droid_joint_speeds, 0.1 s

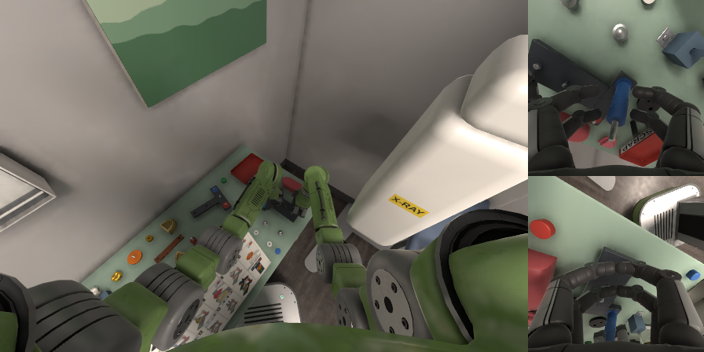R joints 8 -7 38 58 48 -114 -132, 460 -204 846, -7 19 -98, -95 29 12, 0, tips 18 -7 130, 18 6 130, -18 7 130, -18 -6 130. L joints -34 21 17 50 146 103 81, 511 -75 867, 7 1 -100, 18 98 2, 40, tips 18 28 130, 18 -28 131, -18 -28 130, -18 28 131. Torso joints 847. Base. Head -7 56. Camera 105 -10 1682, 56 -7 -83, -12 -99 0

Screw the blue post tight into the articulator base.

[0.02, 0.12, -0.14, -0.04, 0.17, -0.05, -0.91, 1.00, 0.000, 0.000, 0.000, 0.000, 0.000, 0.000, 0.000, 0.000, 0.000, 0.000, 0.000, 0.000, 0.00, 0.00, 0.00, 0.00, 0.00, 0.00, 0.00, 0.68, 0.000, 0.000, 0.000, 0.000, 0.000, 0.000, 0.000, 0.000, 0.000, 0.000, 0.000, 0.000, 0.000, 0.000, 0.000, 0.00, 0.00, 0.00]
